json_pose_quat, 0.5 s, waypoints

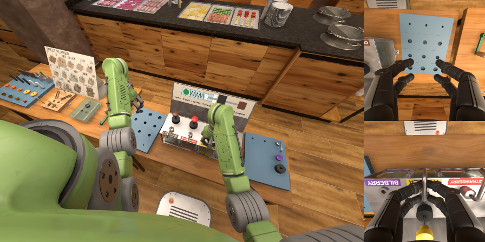R 427 -31 172, 3 0 -100, 3 100 0, 0, tips 18 -6 146, 18 6 146, -18 14 146, -18 -14 145. L 483 415 231, 1 0 -100, 4 100 0, 44, tips 18 30 146, 18 -30 147, -18 -30 147, -18 30 147. Base. Camera 94 21 833, 53 16 -84, 28 -96 0
{"right": {"position": [0.427, -0.031, 0.172], "rotation": [0.017, 0.014, 1.000, 0.001], "gripper": 0.000, "thumb": [0.018, -0.006, 0.146], "index": [0.018, 0.006, 0.146], "middle": [-0.018, 0.014, 0.146], "ring": [-0.018, -0.014, 0.145]}, "left": {"position": [0.483, 0.415, 0.231], "rotation": [0.003, 0.020, 1.000, 0.000], "gripper": 0.044, "thumb": [0.018, 0.030, 0.146], "index": [0.018, -0.030, 0.147], "middle": [-0.018, -0.030, 0.147], "ring": [-0.018, 0.030, 0.147]}, "base": [0.000, 0.000, 0.000]}

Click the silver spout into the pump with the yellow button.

{"right": {"position": [0.427, -0.033, 0.176], "rotation": [-0.001, 0.013, 1.000, 0.000], "thumb": [0.018, -0.002, 0.144], "index": [0.018, 0.001, 0.143], "middle": [-0.018, 0.003, 0.143], "ring": [-0.018, -0.003, 0.143]}, "left": {"position": [0.487, 0.416, 0.229], "rotation": [0.001, 0.020, 1.000, 0.000], "ring": [-0.018, 0.030, 0.146]}}
